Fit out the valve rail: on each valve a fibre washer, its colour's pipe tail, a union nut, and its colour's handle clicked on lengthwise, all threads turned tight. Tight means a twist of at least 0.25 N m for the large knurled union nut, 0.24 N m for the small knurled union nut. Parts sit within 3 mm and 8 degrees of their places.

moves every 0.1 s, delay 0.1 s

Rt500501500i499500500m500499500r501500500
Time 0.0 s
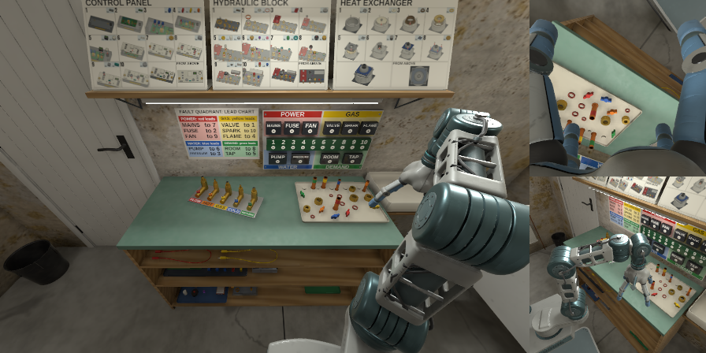C537 R610607354500600500402500518161t500407658i593500658m500593658r407500658e571552294

R500505500500501500500t500512500i488500500m500488500r512500500
R500512500500504500500
R500521500500507500500t500511499i489500499m500489499r511500499
R500530500500510500500t500510499i490500499m500490499r510500499
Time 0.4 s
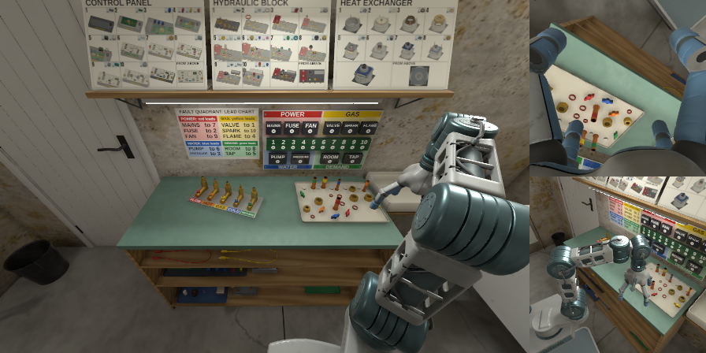C537 R610610354500600500402500522146t500418658i583500658m500583658r417500658e570552294

R500537500500512500500t500511500i489500500m500489500r511500500
R500539500500512500500t500513500i488500500m500488500r512500500
R499538500500512500500t500513500i488500500m500488500r512500500
R500538499500512500500t500512500i488500500m500488500r512500500
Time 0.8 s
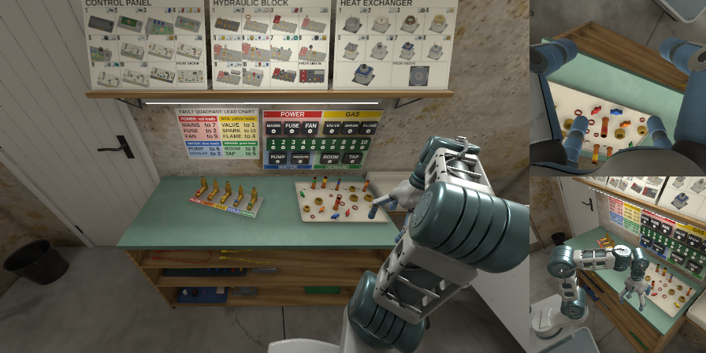C537 R610626354500600500407500538120t500432657i570500658m500570658r430500658e570552295

R500532499501510499500t500512500i488500500m500488500r512500500
R500524500501507499500t500512500i488500500m500488500r512500500
R500513500500504500500t500512500i488500500m500488500r512500500
R500505500500502500500t500512500i488500500m500488500r512500500
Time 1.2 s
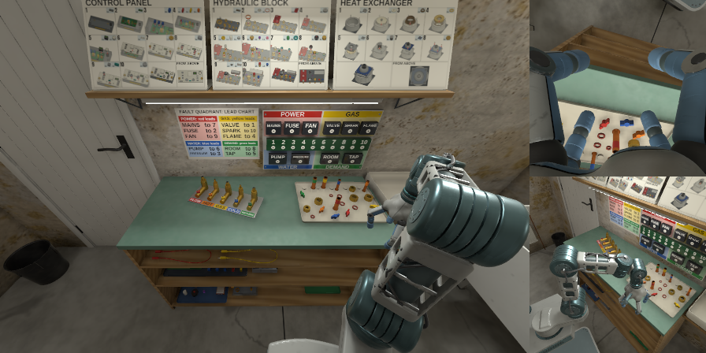C537 R610638354500600500413500550090t500447657i556500658m500556658r444500658e570553297

R500501500t500512500i488500500m500488500r512500500
Rt500512500i488500500m500488500r512500500
Rt500512500i488500500m500488500r512500500
Rt500512500i487500500m500487500r513500500
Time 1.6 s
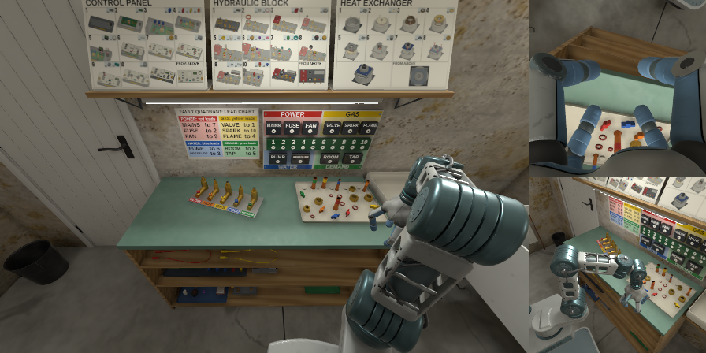C537 R610639354500600500414500551062t500462657i542500658m500542658r458500658e570553298

Rt500505500i487500500m500487500r513500500
Rt500505500i493500500m500493500r507500500
Rt500503500i494500500m500494500r506500500
Rt500504499i495500498m500495498r505500498
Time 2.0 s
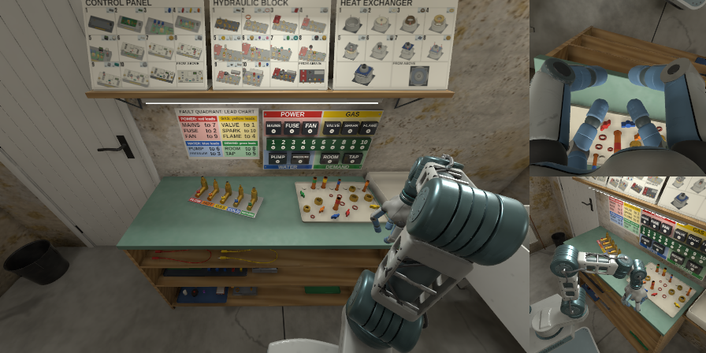C537 R610639354500600500414500551040t500471658i530500658m500530658r470500658e570553297

Rt500511495i484500493m500484493r516500493 B500500504
Rt500504499i493500498m500493498r507500498 B500500511
Rt500507498i489500496m500489496r511500496 B500500520
Rt500495502i506500503m500506503r494500503 B500500528
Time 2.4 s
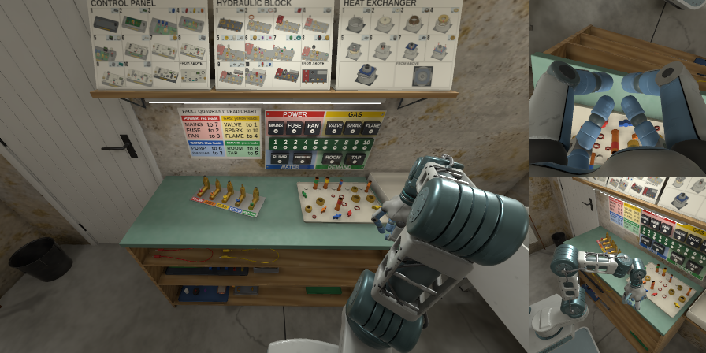C537 R610639354500600500414500551022t500479655i519500654m500519654r481500654e571553297

Rt500495502i508500503m500508503r492500503 B500500535
R499500501i509500504m500509504r491500504 B500500541
B500500547
B500500553
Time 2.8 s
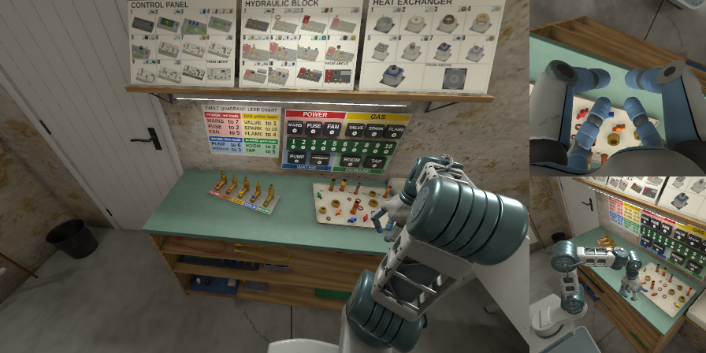C537 R610639354500600500414500551031t500475657i525500657m500525657r475500657e570553298

B500500559
B500500564
B500500569
R499499500 B500500573
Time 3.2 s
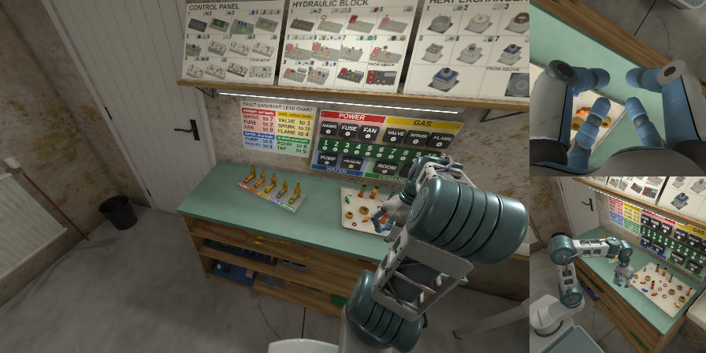C537 R610639354500600500414500551033t500474657i526500658m500526658r474500658e572553297

B500500576
B500500579
B500500582
B500500583
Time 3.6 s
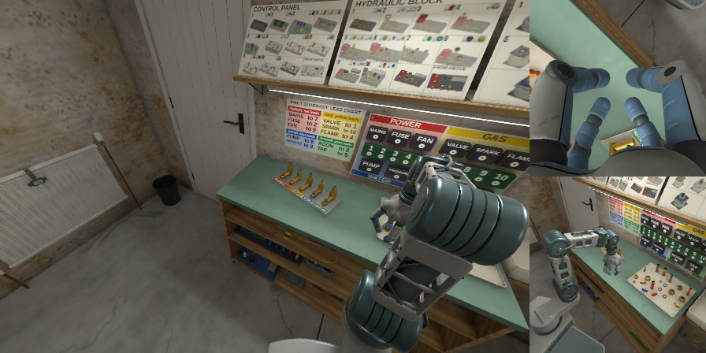C537 R609639354500600500414500551033t500474657i526500658m500526658r474500658e572553297

B500500584
B500500584
B500500584
B500500582
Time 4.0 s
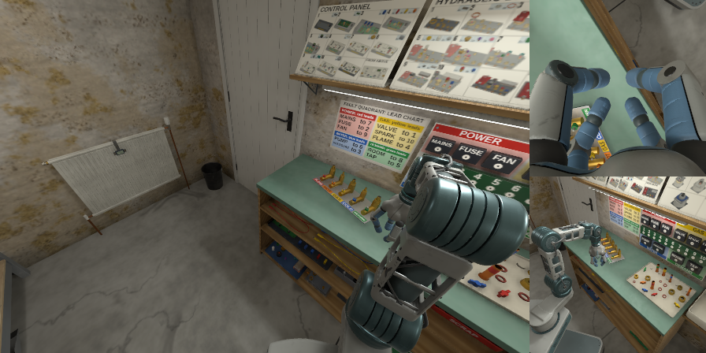C537 R609639354500600500414500551033t500474657i526500658m500526658r474500658e572553297

B500500580
B500500578
B500500575
B500500570
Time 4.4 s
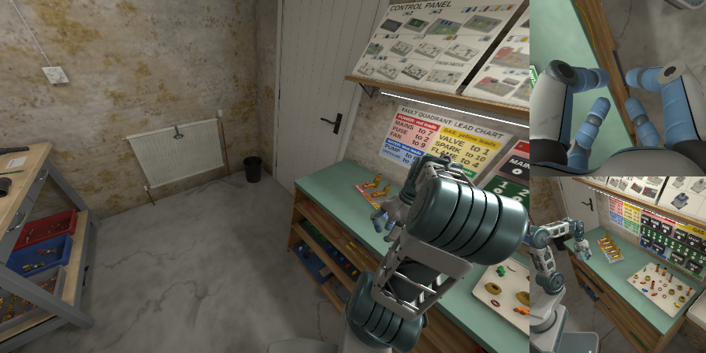C537 R609639354500600500414500551033t500474657i526500658m500526658r474500658e570553298

B500500565
B500500560
B500500555
B500500549
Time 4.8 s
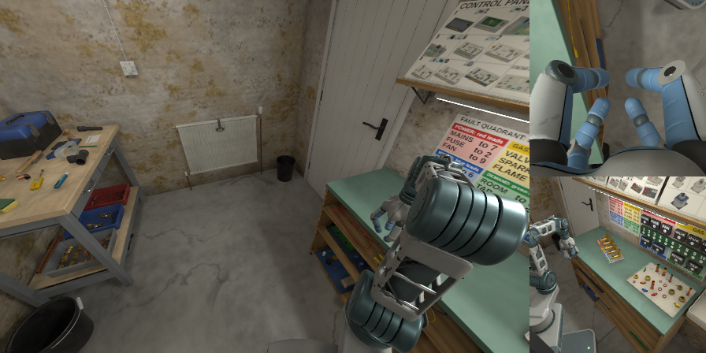C537 R609639354500600500414500551033t500474657i526500658m500526658r474500658e571553297

R501500499 B500500543
B500500536
B500500528
B500500520
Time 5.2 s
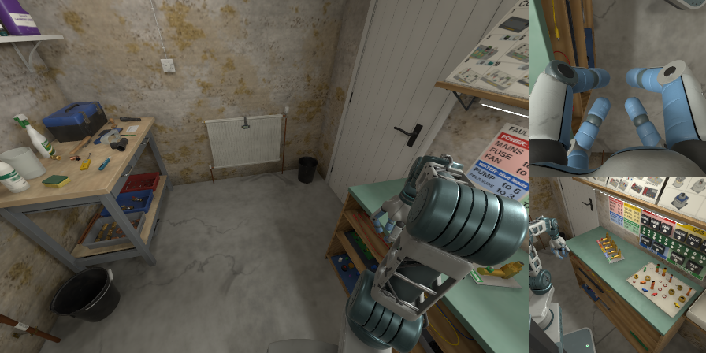C537 R610639354500600500414500551033t500474657i526500658m500526658r474500658e571553297

B500500513
R501500500 B500500506
B502500498
B505500490
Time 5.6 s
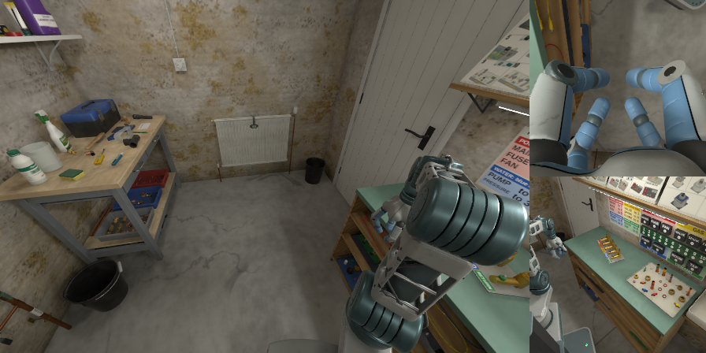C537 R610639354500600500414500551033t500474657i526500658m500526658r474500658e570553297

B509500481
B513500472
R501501500 B517499463
B520499456
